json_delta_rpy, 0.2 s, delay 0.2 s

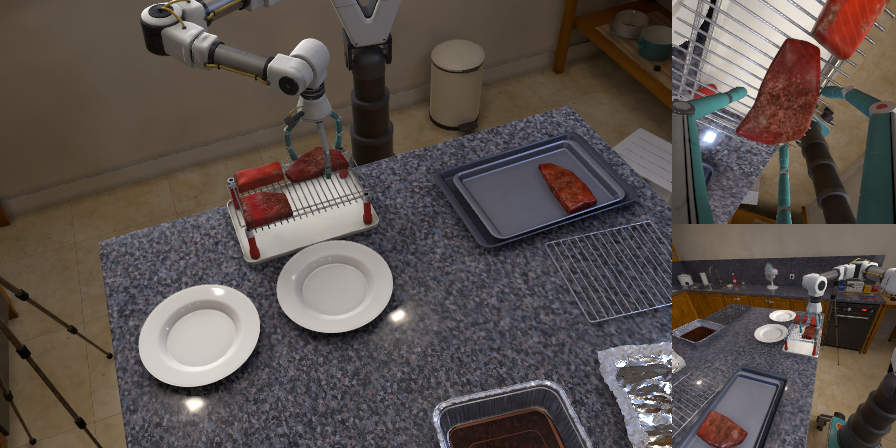R 412 -210 122, 0 0 -100, -99 -16 0, 118, tips 0 -65 199, 57 33 199, -56 32 200. Base. Camera 1710 -300 1258, -68 6 -73, 16 98 -7

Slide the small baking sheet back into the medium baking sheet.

{"arm": {"position": {"x": 0.4, "y": 2.0, "z": 25.8}, "rotation": {"roll": 0.0, "pitch": 0.0, "yaw": -0.3}, "grip": 0.65, "thumb": {"thumb_x": 0.0, "thumb_y": 1.5, "thumb_z": 0.0}, "index": {"index_x": -1.5, "index_y": -0.5, "index_z": 0.0}, "middle": {"middle_x": 0.9, "middle_y": -1.0, "middle_z": 0.0}}}
